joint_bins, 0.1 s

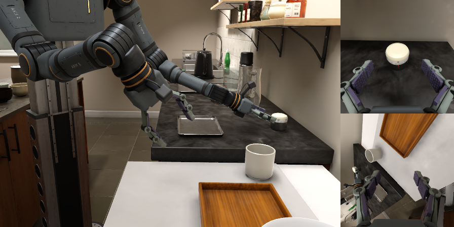R joints 39 -9 65 27 -92 -156, 631 -15 167, 13 57 -81, -21 -78 -58, 78. L joints 2 30 70 140 37 84, 547 594 53, 60 69 -40, 75 -66 -1, 106. Torso joints 868. Camera 1072 -448 380, -70 66 -28, 69 73 0

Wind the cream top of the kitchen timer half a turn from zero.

128 128 128 128 128 128 187 135 126 114 112 122 142 211 128
